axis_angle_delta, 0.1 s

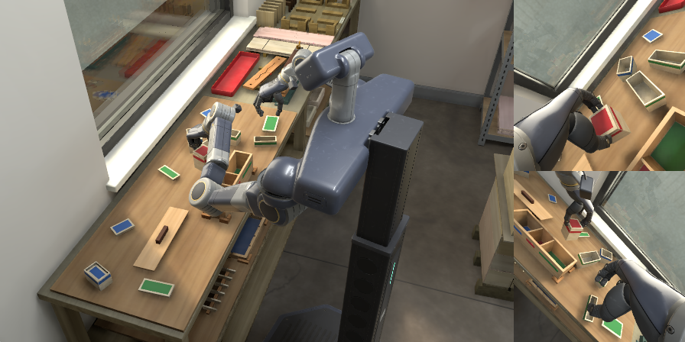R 443 -361 1031, 0 0 -100, 91 42 0, 43, tips 15 17 125, 23 76 125, 7 76 125, -10 41 66, -22 39 60. L 577 -123 967, 2 2 -100, -99 16 -2, 51, tips 15 -13 124, 24 -78 125, 6 -78 125, -10 -42 56, -22 -42 51. Base. Camera -355 1054 2117, 40 -65 -64, -86 -51 -2

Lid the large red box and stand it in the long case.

right position: 0.0 0.0 0.0; gripper: 4.3; thumb: 0.0 0.1 0.0; index: 0.0 0.0 0.0; middle: 0.0 0.0 0.0; ring: 0.0 0.0 0.0; little: 0.0 0.0 -0.1
left position: -3.4 0.8 2.9; rotation: -0.21 0.25 0.95 6.3; gripper: 3.6; thumb: 0.1 -2.3 -0.4; index: -0.1 1.2 -0.2; middle: 0.0 1.2 -0.3; ring: 0.0 0.0 0.0; little: 0.0 0.0 0.0
base: 0.0 0.0 0.0
